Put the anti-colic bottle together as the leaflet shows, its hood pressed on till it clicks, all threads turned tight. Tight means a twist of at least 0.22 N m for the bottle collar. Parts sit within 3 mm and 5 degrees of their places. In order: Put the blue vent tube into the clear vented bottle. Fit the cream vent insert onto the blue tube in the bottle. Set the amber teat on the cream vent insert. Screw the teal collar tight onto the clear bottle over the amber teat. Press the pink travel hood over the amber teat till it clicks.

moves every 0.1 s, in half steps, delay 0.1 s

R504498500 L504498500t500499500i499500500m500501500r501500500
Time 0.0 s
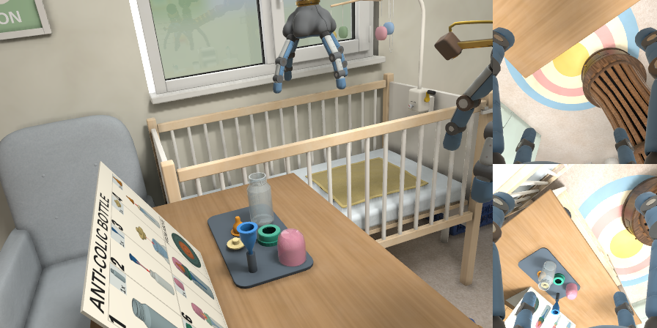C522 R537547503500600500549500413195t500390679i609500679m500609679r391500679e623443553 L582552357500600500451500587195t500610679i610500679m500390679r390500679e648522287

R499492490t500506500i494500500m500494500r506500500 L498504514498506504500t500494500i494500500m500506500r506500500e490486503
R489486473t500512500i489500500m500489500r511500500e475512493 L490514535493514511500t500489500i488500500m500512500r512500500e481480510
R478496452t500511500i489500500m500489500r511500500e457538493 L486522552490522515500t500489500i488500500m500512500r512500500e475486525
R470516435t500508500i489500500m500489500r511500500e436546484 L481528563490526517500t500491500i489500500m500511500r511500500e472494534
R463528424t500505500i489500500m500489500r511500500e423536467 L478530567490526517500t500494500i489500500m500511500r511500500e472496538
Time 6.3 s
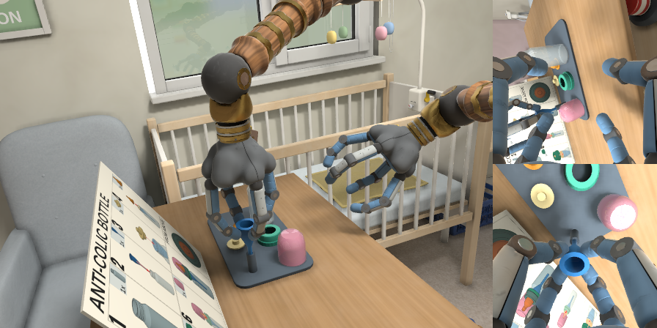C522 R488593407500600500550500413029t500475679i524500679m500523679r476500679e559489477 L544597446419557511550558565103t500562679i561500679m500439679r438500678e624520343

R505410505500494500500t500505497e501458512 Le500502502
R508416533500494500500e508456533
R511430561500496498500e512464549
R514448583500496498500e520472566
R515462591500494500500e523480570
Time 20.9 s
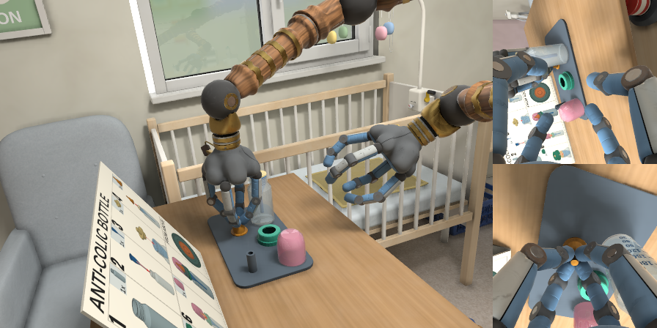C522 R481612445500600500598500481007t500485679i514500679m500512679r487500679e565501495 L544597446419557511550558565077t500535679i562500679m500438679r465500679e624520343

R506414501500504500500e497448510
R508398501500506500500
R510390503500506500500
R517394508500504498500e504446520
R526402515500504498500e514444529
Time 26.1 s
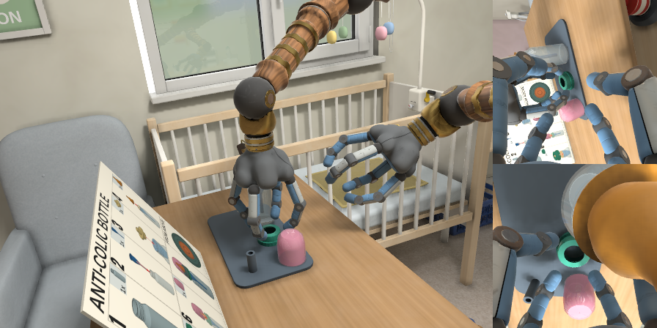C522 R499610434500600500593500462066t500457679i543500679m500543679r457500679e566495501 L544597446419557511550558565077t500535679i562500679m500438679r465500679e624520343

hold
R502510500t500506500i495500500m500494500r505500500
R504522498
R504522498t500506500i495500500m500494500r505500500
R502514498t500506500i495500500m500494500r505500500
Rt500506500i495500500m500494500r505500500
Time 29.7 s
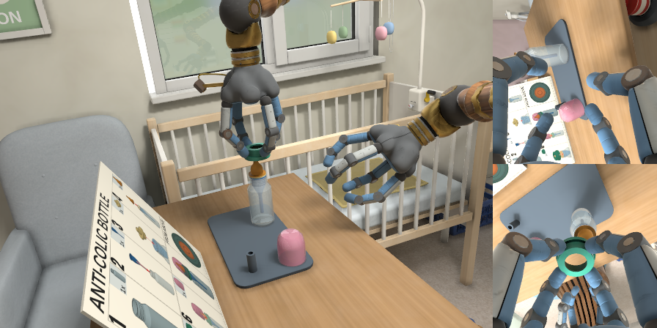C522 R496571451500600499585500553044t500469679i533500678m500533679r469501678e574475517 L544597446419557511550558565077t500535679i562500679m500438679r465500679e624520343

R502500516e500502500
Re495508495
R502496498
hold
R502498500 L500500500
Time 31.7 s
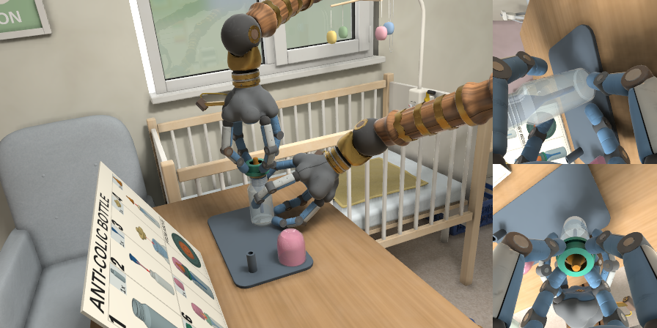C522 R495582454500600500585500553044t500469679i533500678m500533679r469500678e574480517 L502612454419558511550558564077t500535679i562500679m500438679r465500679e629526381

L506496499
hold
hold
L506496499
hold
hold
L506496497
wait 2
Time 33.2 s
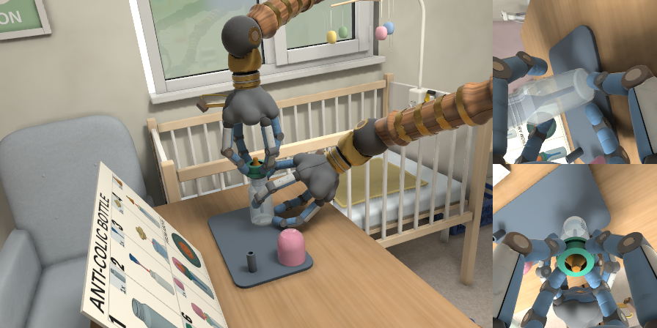C522 R495583454500600500585500553044t500469679i533500678m500533679r469500678e574481517 L502612454419558511550558564077t500535679i562500679m500438679r465500679e629526381

R502498498
R502496496
hold
R504498500
hold
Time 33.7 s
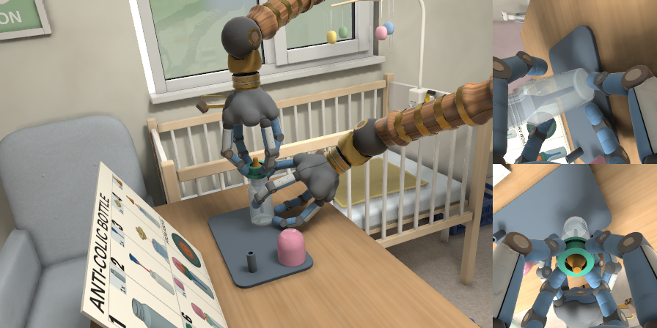C522 R495583454500600500585500553044t500469679i533500678m500533679r469500678e573481517 L502612454419558511550558564077t500535679i562500679m500438679r465500679e629526381

R504502500m500455471 L506496499
R502506500
R502508500
R504510500
R504512500
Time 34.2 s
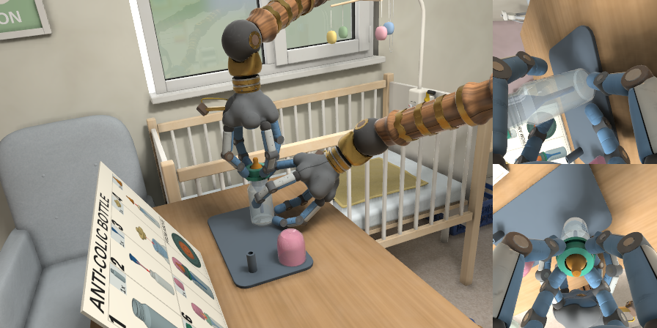C522 R495585454500600500585500553044t500469679i533500678m500533679r469500678e573482517 L502612454419558511550558564077t500535679i562500679m500438679r465500679e629526381

R504512500
hold
hold
R504502500
R504494500
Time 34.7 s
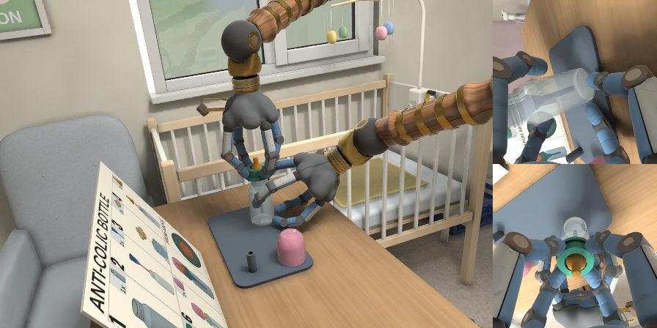C522 R495585454500600500585500553044t500469679i533500678m500532679r469500678e573483516 L502612454419558511550558564077t500535679i562500679m500438679r465500679e629526382

R504492500
hold
R506496497
R506504497
R504510500
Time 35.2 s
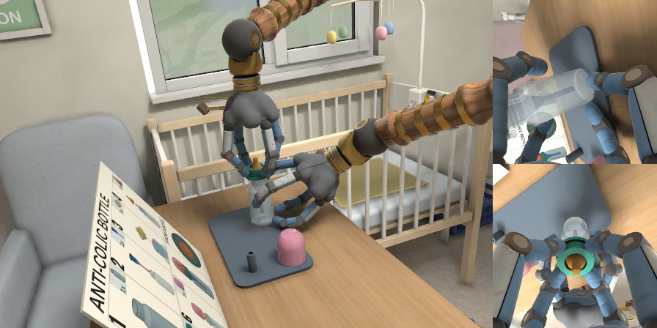C522 R495584454500600500585500553044t500469679i533500678m500532679r469500678e574482517 L502612454419558511550558564077t500535679i562500679m500438679r465500679e629526381

R502512500e493510489
Rt501530483m500456472r538499477
hold
hold
Li486500500m500514500
Li491500503m500509503
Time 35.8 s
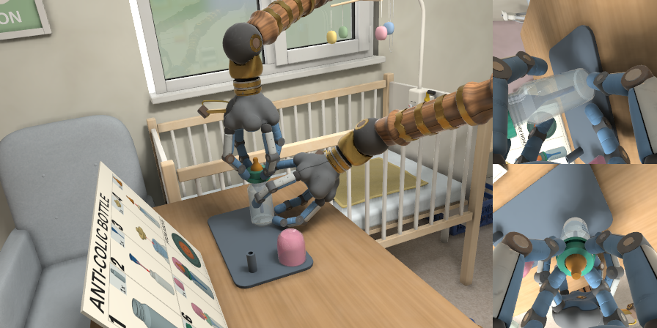C522 R495586454500600500585500553044t500469679i533500678m500532679r469500678e573483516 L502612454419558511550558564077t500535679i562500679m500438679r465500679e629526381

Li491500503m500509503
Li491500502m500509502
Li488500501m501509502
Li488500501m501510502
Li488499500m502510502
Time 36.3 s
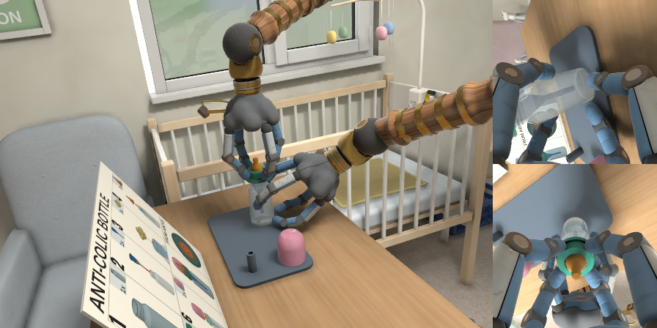C522 R495586454500600500585500553044t500469679i533500678m500532679r469500678e573483516 L502611454419557511550558564067t500535679i549501683m499448683r465500679e629526381

Li485497498m504513499
hold
Lm505512498
Li488496498
hold
R504502500500504500500
R502502500500528500500
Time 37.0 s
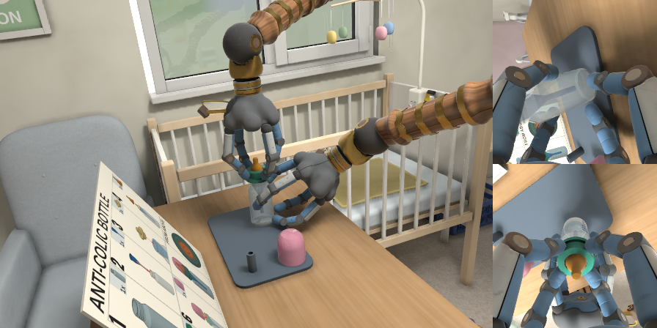C522 R495586454499600500585500553044t500469679i533500678m500532679r469500678e573483516 L502611454419557512550558564066t500535679i546502685m498450686r465500679e629526381

R502502500500554500500
R502502500500574500500e495502493
R502502500500588500500
R502502500500592500500e495502491
R502502500500592500500
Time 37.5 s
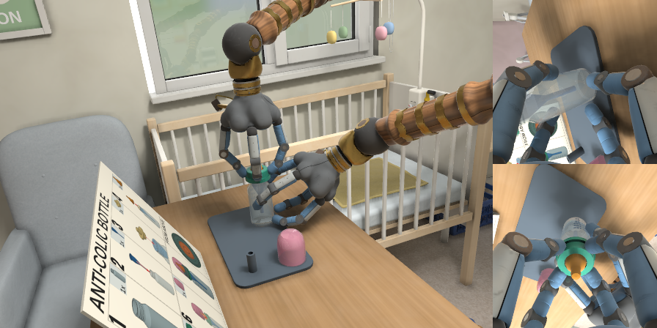C522 R495586454500600500600500493044t500469679i533500678m500532679r469500678e573482516 L502611454419557512550558564066t500535679i546502685m498450686r465500679e629526381

R502502500500592502500e497502494
R502502500500592502500e495496491
R502502500500592500500
R502502500500592500500e497504494
R502502500500592500500
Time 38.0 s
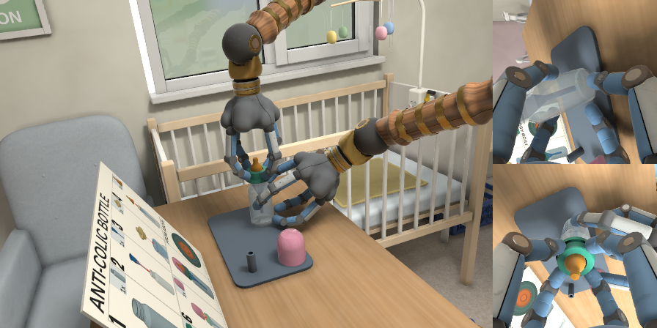C522 R495586454500600501558501418044t500469679i533500678m500532679r469500678e573481515 L502611454419557512550558564066t500535679i546502685m498450686r465500679e629526381

R504502500500592500500e495500491
R504502500500592502500
R502502500500592502500e497498494
R502502500500592500500
R502502500500592500500e495496489
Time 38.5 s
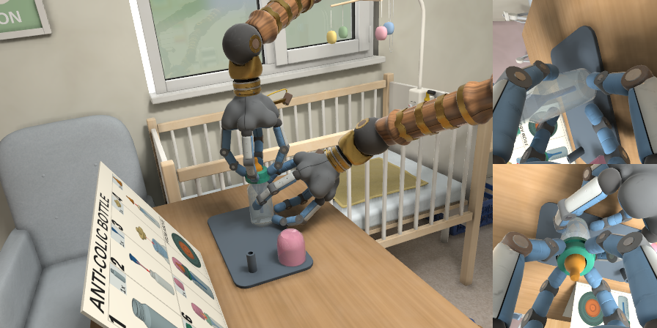C522 R495586455500600501473500404044t500469679i533500678m500532679r469500678e572479515 L502611454419557512550558564066t500535679i546502685m497450686r465500679e629525381

R504502500500592502500t501531482
R504500500500592502500
R502500500498592500500e495500493
R502500500498592500500
R504500500500592502500e495494491
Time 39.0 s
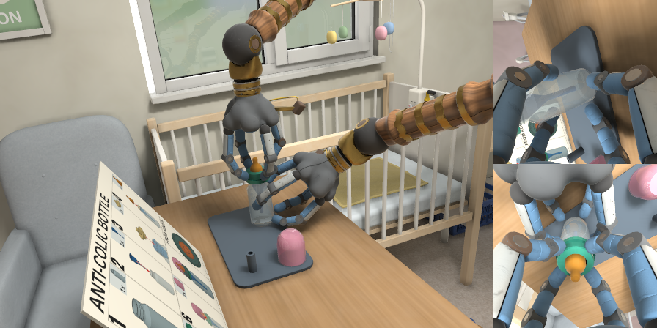C522 R495586455500600500408500460044t500469679i533500678m500532679r469500678e572476514 L502611454419557512550558564066t500535679i546502685m498449686r465500679e629526381

R504500500500592502500
R504500500500592500500e492496487
R504500500500590500500
R502500500500590502500e495498491
R504500500500592502500e495492489
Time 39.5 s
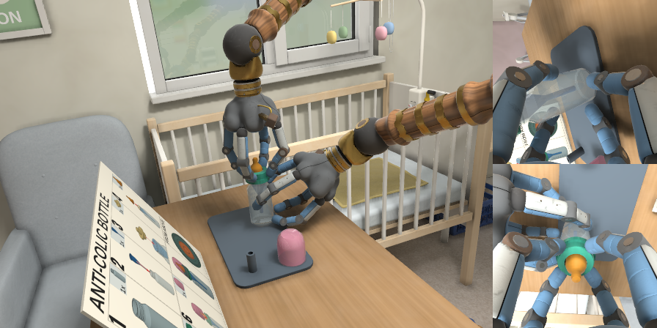C522 R495587454500600500411500546044t500469679i533500678m500532679r469500678e572473512 L502611454419557512550558564066t500535679i546502685m498449686r465500679e629526381

R504500500500592500500
R502500500500594500500e494494487
R502500500500596502500
R504500500500596502500e494492487
R504500500500594500500
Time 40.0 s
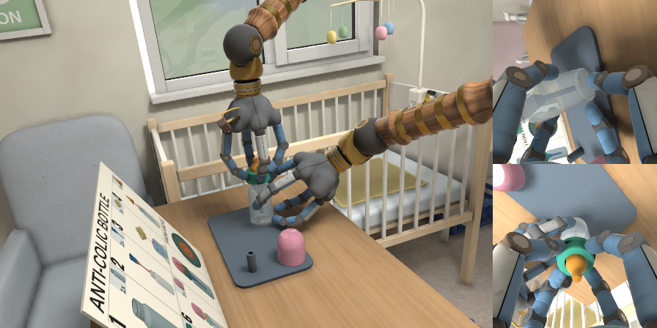C522 R495587454499600500482500598044t500469679i533500678m500532679r469500678e571469510 L502611454419557512550558564066t500535679i546502685m498449686r465500679e629526381

R504500498500594500500e492494483
R504500498500588500500
R504498500500576500500e494492485
R504498500500552500500
R504498498500522500500
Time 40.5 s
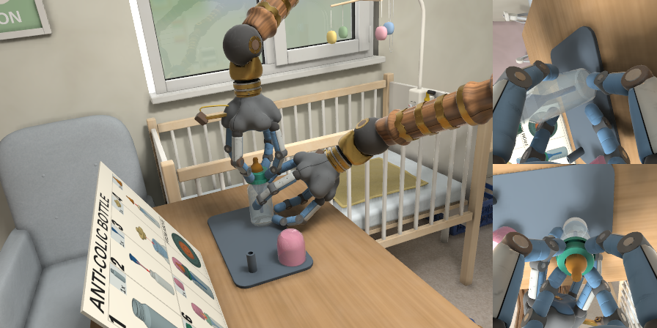C522 R495587454500600500559500581044t500469679i533500678m500532679r469500678e570465507 L502611454419557512550558564066t500535679i546502685m498449686r465500679e629526381

hold
R504498500500500500500
hold
Rt501516492i478501489m500476488r521499490
R502496500t500501500i499500500m500499500r501500500
Rt500499500i501500500m500501500r499500500
R502496500t500499500i501500500m500501500r499500500
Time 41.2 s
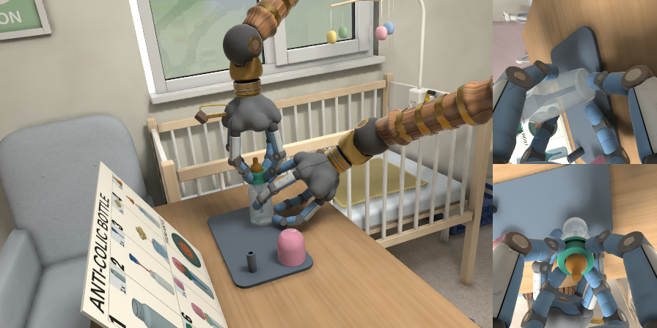C522 R495587454500600500563500577046t500468679i534499679m501533679r468500678e570464507 L502611454419557512550558564066t500535679i546502685m498450686r465500679e629526381

R502496500t500499499i501500499m500501499r499500499
Rt500498499i501500499m500502499r498500499
R502496500500486500500t500494499i505501500m500505499r494500500
R502496500500458500500
R502498500502432500500t500497500i503500501m500503500e502542516
R502500500502414500500i500500501e508578533
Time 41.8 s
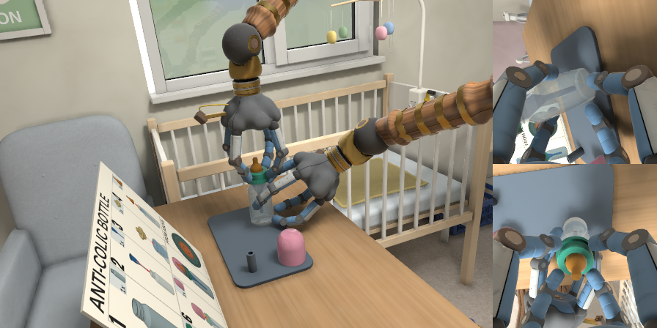C522 R495586454500600500551500586058t500461678i539500679m501539679r462500678e570465508 L502611454419557512550558564066t500535679i546502685m498450686r465500679e629526381

R502498502500408500500i499500500e510584535
R502498502500408500500
R502498498500408500500
R504498498500410500500e498520498
R504498500500410500500
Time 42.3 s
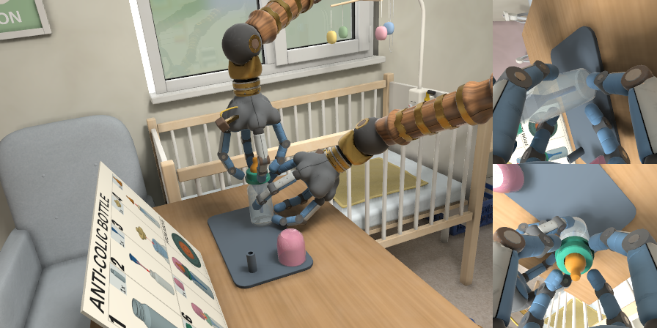C522 R495586454500600500467500594059t500461679i539500679m501540679r461500678e572479515 L502611454419557512550558564066t500535679i546502685m498450686r465500679e629526381

R502498500500408500500e498514496
R502498500500408500500
R502498498500410500500e495510493
R504498498500410500500
R502496500500408500500e498512496
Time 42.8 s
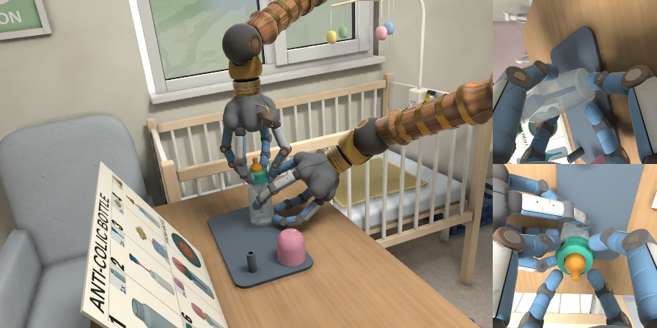C522 R495586455500600500406500534059t500461679i539500679m501540679r461500679e573481516 L502611454419557512550558564066t500535679i546502685m498450686r465500679e629526381

R502498500502408500500
R502498500502410500500e497510494
R504498500500410500500
R504498500500408500500e495510495
R504498500500408500500
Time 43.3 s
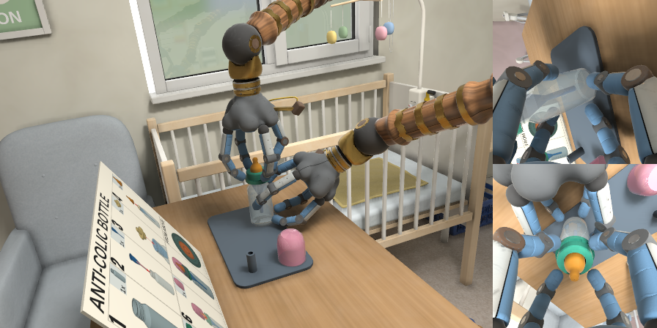C522 R495586455500600500414500448059t500461679i539500679m501540679r461500679e573483517 L502611454419557512550558564066t500535679i546502685m498450686r465500679e629525381

R502498498500410500500e495510493
R502498500502410500500
R502498500502408500500e497510494
R504498500500408500500
R502496500500410500500e500508498
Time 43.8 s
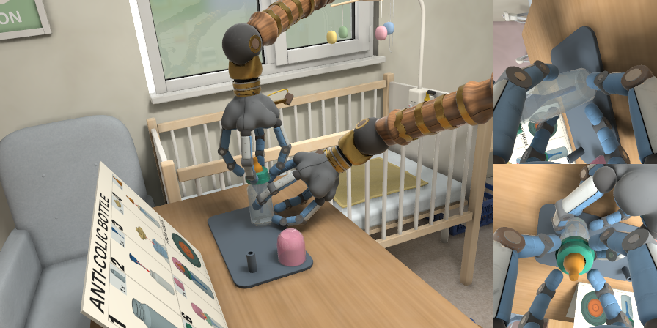C522 R495586455500600501487501401059t500461679i539500679m501540679r461500679e573484517 L502611454419557512550558564066t500535679i546502685m498450686r465500679e629526381

R502498500500410500500
R502498498500408500500e497506494
R502498500500408500500
R502496500500410500500e495508493
R504498500500410500500
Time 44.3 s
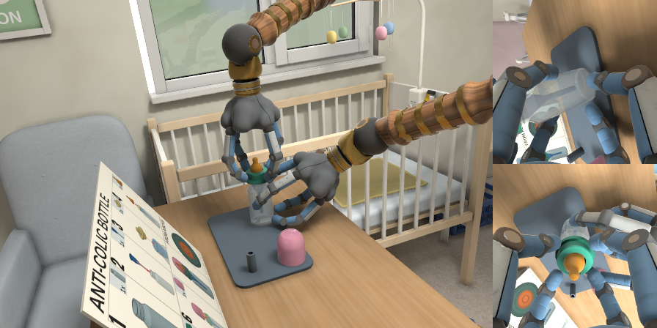C522 R495586454500600500569500428059t500461679i539500679m501540679r461500679e574485517 L502611454419557512550558564066t500535679i546502685m498450686r465500679e629526381

R504498500500408502500e495508495
R504498500500408502500
R502496500500410500500e495508493
R502498500502410500500
R504500500502418500500
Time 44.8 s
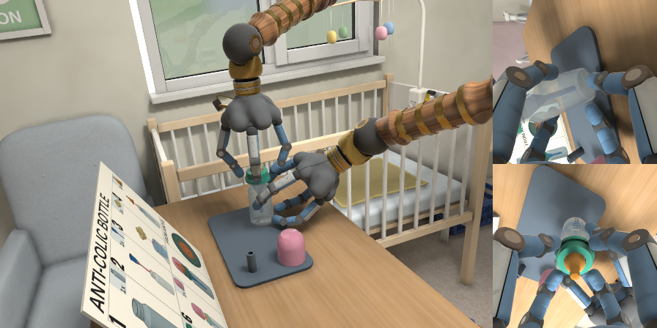C522 R495586455500600500600500508059t500461679i539500679m501540679r461500679e574486517 L502611454419557512550558564066t500535679i546502685m498450686r465500679e629525381

R504500500500430500500e498510496
R502496500500456500500
hold
hold
hold
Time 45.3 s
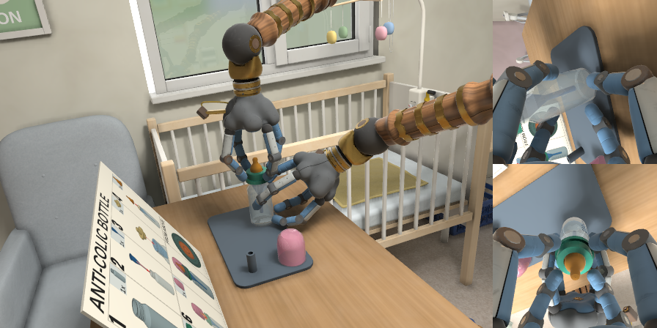C522 R495586455500600501582500557059t500461679i539500679m501540679r461500679e574486517 L502611454419557512550558564065t500535679i546502685m498450686r465500679e629526381

R502498498t500504500i496500500m499496500r504500500
Ri495500500
Rt500504500i495500500m500496500r504500500
R502498500t500504500i495500500m500495500r504500500
Rt500504500i499500500r504500500
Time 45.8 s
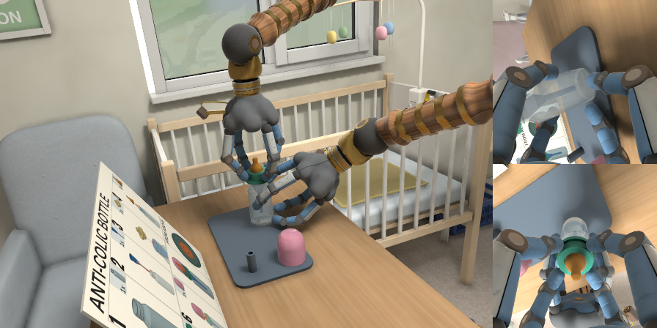C522 R495586454500600501583500556051t500465679i535500679m500536679r465500679e574486517 L502611454419557512550558564065t500535679i546502685m498450686r465500679e629526381

R502498500500504500500t500499500m501500500r504500500
R502498500500528500500t500510496i484500493m500485494r514500494
R502500500500554500500t500521489i468500483m500470484r529499484e500502496
R502498500500576500500t500529483i458501473m499459474r540499474
R504498500500588500500t500527484i459501474m499460475r539499475e497502494
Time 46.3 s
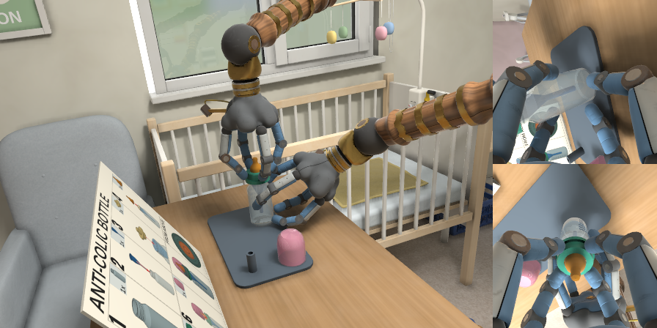C522 R495587455500600501595500530045t500468678i532499678m501533678r468501678e574486517 L502611454419557512550558564066t500535679i546502685m498450686r465500679e629526381

R504496498500594500500r538499476
R504496498500594500500t500526485i460502475e497502494
R504496498500594500500r538498476
R502496500500594500500e497502494
R502496500500594500500
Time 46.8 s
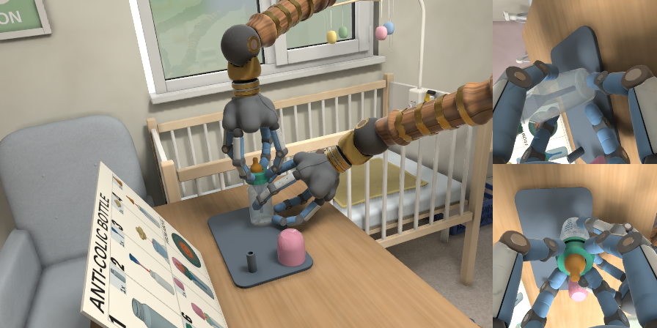C522 R495587454501600500582499443044t500469677i532499678m501533678r468501678e573486517 L502611454419557512550558564065t500535679i546502685m498450686r465500679e629526380

R504496500500594500500e495500493
R504496500500596500500
R504496498500596500500e495500493
R502496498500594500500
R502496498500590500500e497502494
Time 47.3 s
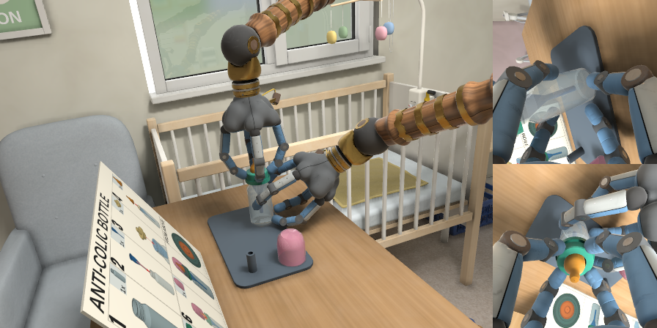C522 R495587455501600500504500400044t500469677i532499678m501533678r468501678e573484517 L502611454419557512550558564066t500535679i546502685m498450686r465500679e629526381

R502496500498590500500
R502496500498590500500e495504495
R504496500500590500500
R504496498500590500500e493498491
R502496500500590500500
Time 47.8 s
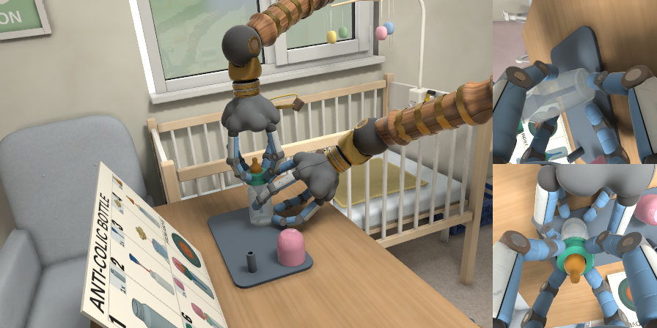C522 R495587454500600499426499433044t500469677i532499678m500533678r468501678e573484517 L502611454419557512550558564066t500535679i546502685m498449686r465500679e629526381

R502496500500590500500i460503475m498461475r538497476e495500495
R502496500498590500500
R502496500500590500500e495496491
R504496500500590500500
R502496500500590500500e497498494
